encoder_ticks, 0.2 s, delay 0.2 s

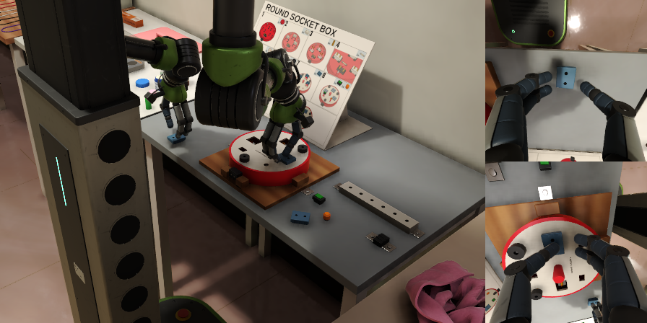R joints -36 -15 96 -22 -56 -135, 337 -61 82, -14 0 -99, -99 0 14, 22, tips 0 -19 144, 12 20 146, -12 21 146. L joints -9 -27 96 -40 -77 -71, 246 260 41, 0 -2 -100, 4 100 -2, 43, tips 0 31 145, 12 -29 147, -12 -29 147. Torso joints 816. Base. Camera -493 -922 836, 53 65 -55, 77 -63 1
1634,1875,3137,1792,1413,513,22,0,-19,144,12,20,146,-12,21,146,1942,1737,3135,1598,1170,1240,43,0,31,145,12,-29,147,-12,-29,147,816,0,0,2048

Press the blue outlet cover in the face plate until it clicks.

1637,1882,3107,1789,1433,519,27,0,-23,146,12,21,146,-12,21,147,1943,1738,3135,1599,1170,1239,42,0,31,145,12,-29,147,-12,-29,147,816,0,0,2048
